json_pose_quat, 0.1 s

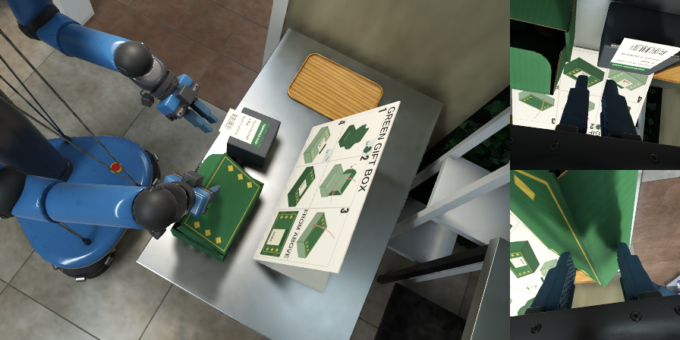R 565 33 151, 10 57 -81, -99 6 -8, 48. L 501 181 151, 79 0 -61, 0 100 0, 18. Base. Camera 717 -213 991, -7 37 -93, 91 41 9
{"right": {"position": [0.565, 0.033, 0.151], "rotation": [0.247, -0.661, 0.686, 0.177], "gripper": 0.048}, "left": {"position": [0.501, 0.181, 0.151], "rotation": [0.440, -0.003, 0.898, 0.000], "gripper": 0.018}, "base": [0.000, 0.000, 0.000]}

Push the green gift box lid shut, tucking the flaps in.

{"right": {"position": [0.563, 0.033, 0.144], "rotation": [0.287, -0.671, 0.670, 0.136], "gripper": 0.044}, "left": {"position": [0.502, 0.182, 0.151], "rotation": [0.438, -0.006, 0.899, 0.001]}}
